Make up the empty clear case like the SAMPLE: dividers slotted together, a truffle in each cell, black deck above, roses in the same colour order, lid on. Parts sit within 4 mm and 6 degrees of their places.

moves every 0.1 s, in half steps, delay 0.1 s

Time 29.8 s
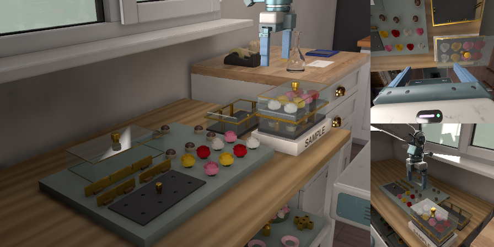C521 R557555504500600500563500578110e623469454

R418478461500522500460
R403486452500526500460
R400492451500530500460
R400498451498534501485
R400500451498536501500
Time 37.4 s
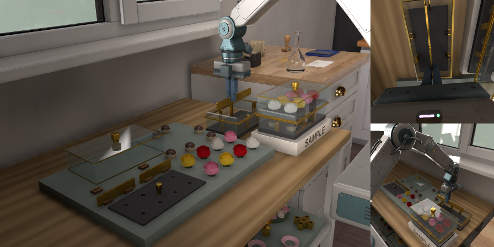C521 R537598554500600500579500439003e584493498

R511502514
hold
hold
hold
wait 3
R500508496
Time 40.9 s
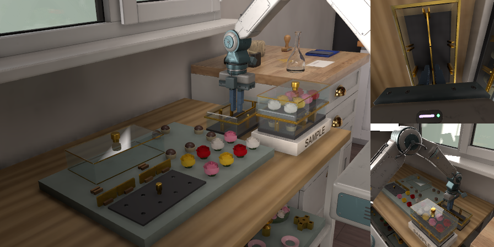C521 R539605556500600500579500439014e583496500

R481400472
R469408453
R459426436
R451444424499502498500
R446464416e499484461
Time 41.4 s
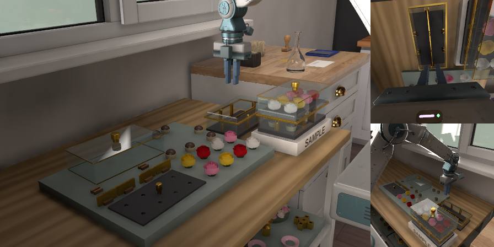C521 R533580546500600500579501439017e587486488

R443480411
R443490406
R440496405500502500500
R440500405
R441502407
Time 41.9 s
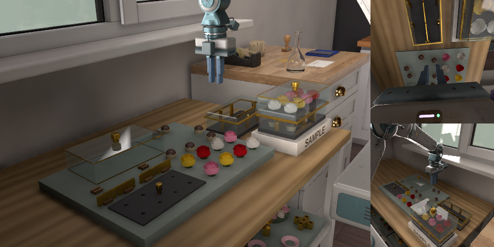C521 R517575520500600500578500437017e584483476

R441502407
R441502407
R442506409498502501500
R442510409
R444516408
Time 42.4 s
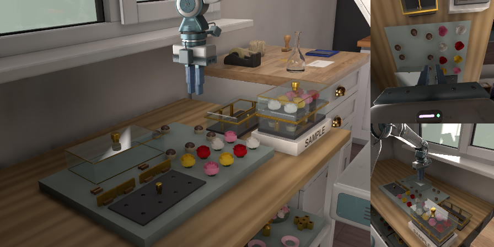C521 R503575499500600500578500437017e578485470

R444522408
R444534412
R447546417500502500500
R456562428e454536481
R465578442e455538488
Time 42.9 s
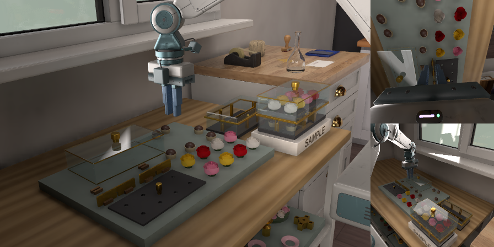C521 R487584473501600500577499436017e565493461

R477580462
R489564481
R497538495
R500516500
hold
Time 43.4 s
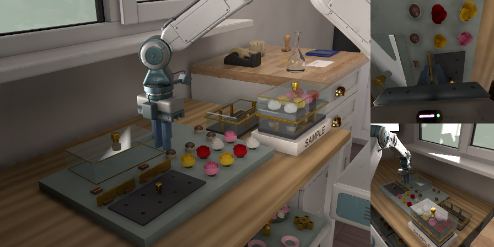C521 R482600466501600500577499436017e558499460

hold
R500498500
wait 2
R498514504
R494530506
R495552508
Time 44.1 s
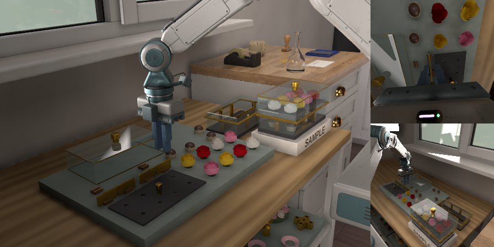C521 R482602467500600500577500436017e557501460

R497562507
R498552504
R498530501
R500512500
hold
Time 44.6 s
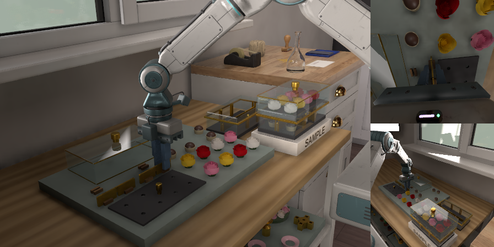C521 R481613468501600500577499436017e552506461

R500500500
R500498500500500500483
hold
hold
hold
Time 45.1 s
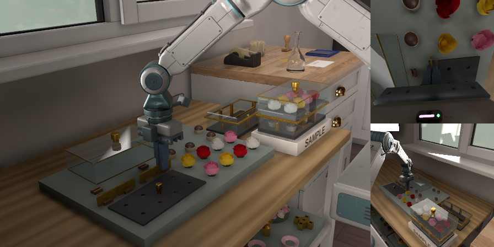C521 R481614468501600500577499436003e552506461

R502498499
R500484500
R502464503
R512438521500490500500
R524426544500476500500
R537436564500466500500
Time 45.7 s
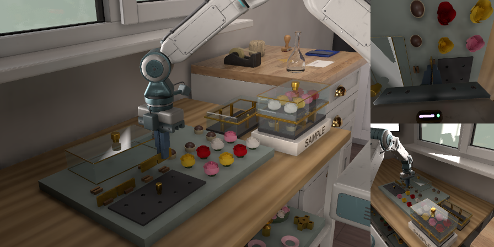C521 R484602472500600500582500442003e558500463

R543458579500462500500
R545476582500462500500
R543484579500462500500
R543492574500460500500e532488548
R541498571499460498500
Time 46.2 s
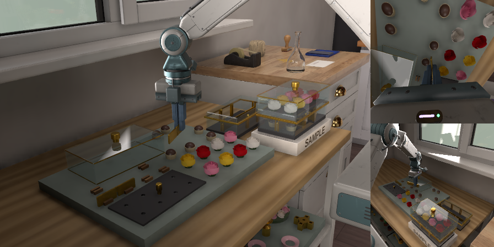C521 R495596492500600500597500474003e568493474

R538498570500460500500
R537498569500460500500
R539500568500462500500
R539500568500462500500
R538500566500460500500
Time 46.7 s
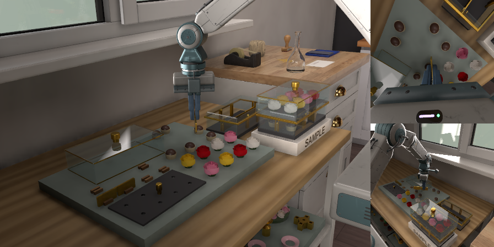C521 R504596508500600500600500506003e574492483

R538500566500460500500
R539502568500460500500
R540500569500460500500
R540500569500460500500
R539500572500462500500
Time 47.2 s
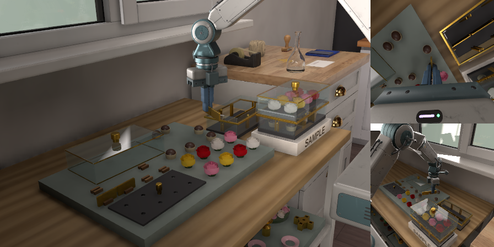C521 R515596528500600500589500545003e582492494

R541502576500462500500
R544502581502460499500
R550502586502460499500
R551504588500462500500e536518551
R542508573501472502500
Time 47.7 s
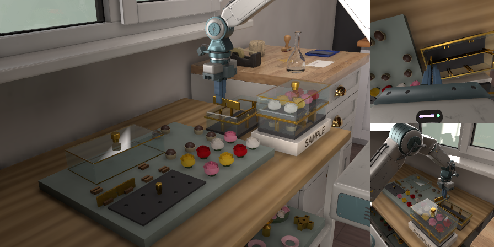C521 R527596549500600500568500574003e590496506

R528510551501482502500
R512506523
R505500509
hold
hold
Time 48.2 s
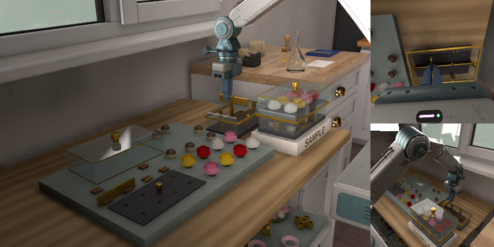C521 R531598556500600500561500579003e592497509

R500500500500498500500
hold
hold
R498510501
R499522503
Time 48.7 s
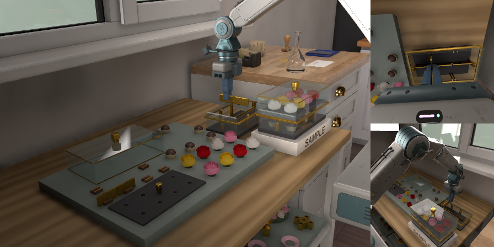C521 R531598556500600500561500579003e592498510

R501528502500498500500
R500524500
R500514500
hold
hold
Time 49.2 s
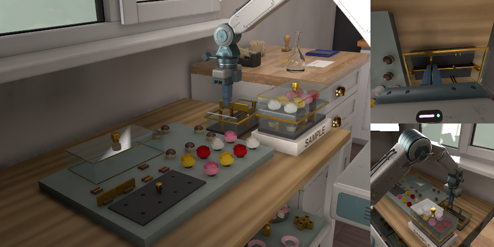C521 R531603556500600500560500580003e591500511

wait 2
R500510500
R500520500
R500528500
R500530500
R500528500
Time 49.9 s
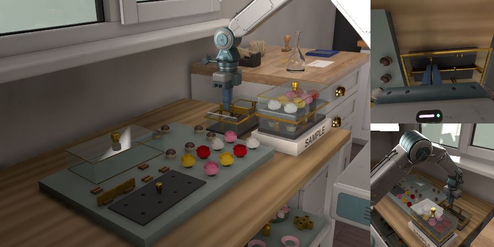C521 R531607557500600500560500580003e590501512

R500526500
R500522500
R500522500
R500520500
R500518500
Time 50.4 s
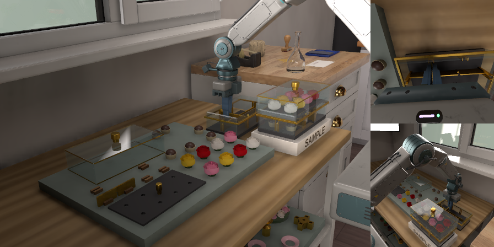C521 R531614557500600500560500580003e588505514

R500512500
hold
hold
hold
R500498500500500500511
hold
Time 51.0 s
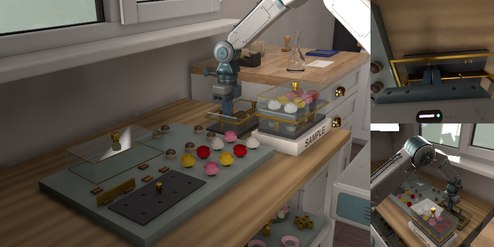C521 R531616557500600500560500580003e588505515

hold
hold
R500490500
R500472500
R500442500
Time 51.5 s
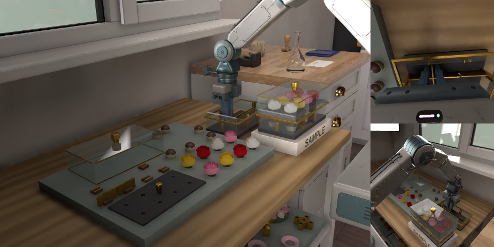C521 R531613557500600500560500580014e588504514

R500414500
R496394493500494500503
R491390485499486498500
R479398469499480498500
R465410451500478500500e511470468
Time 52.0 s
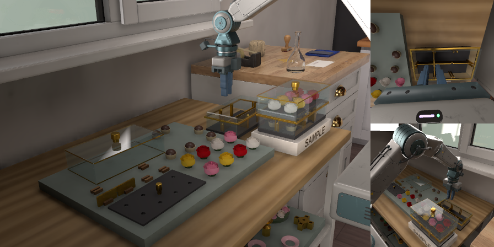C521 R530590554500600500555500584017e593496507

R457428433500476500500
R450446422500474500500
R443466413499472498500
R438482406500472500500
R438492406498470501500
